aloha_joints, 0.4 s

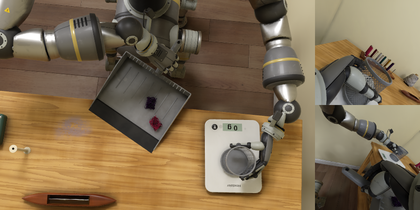R joints 91 23 -103 128 -139 52 -120, 379 108 58, -19 10 -98, 48 88 0, 16, tips 10 24 104, 19 52 105, 4 53 105, -11 52 102, -23 51 92. L joints 28 37 2 79 110 -40 8, 674 334 81, 37 -91 -18, -93 -37 1, 79, tips 12 7 104, 17 -87 105, 3 -82 106, -11 -82 103, -23 -81 90. Torso joints 198. Camera 714 98 1022, -19 -1 -98, -9 100 1
[0.485, 0.653, 0.037, 1.384, 1.927, -0.699, 0.133, 0.98, 0.012, 0.007, 0.104, 0.017, -0.087, 0.105, 0.003, -0.082, 0.106, -0.011, -0.082, 0.103, -0.023, -0.081, 0.090, 1.585, 0.407, -1.806, 2.236, -2.435, 0.915, -2.098, 0.19, 0.010, 0.024, 0.104, 0.019, 0.052, 0.105, 0.004, 0.053, 0.105, -0.011, 0.052, 0.102, -0.023, 0.051, 0.092, 0.198]

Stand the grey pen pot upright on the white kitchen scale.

[0.487, 0.646, 0.038, 1.374, 1.928, -0.702, 0.121, 0.79, 0.013, -0.008, 0.107, 0.017, -0.081, 0.107, 0.003, -0.076, 0.106, -0.010, -0.078, 0.104, -0.023, -0.082, 0.090, 1.563, 0.473, -1.725, 2.142, -2.469, 0.974, -1.966, 0.00, 0.016, 0.065, 0.081, 0.016, 0.031, 0.095, 0.004, 0.041, 0.100, -0.010, 0.043, 0.099, -0.022, 0.048, 0.091, 0.198]
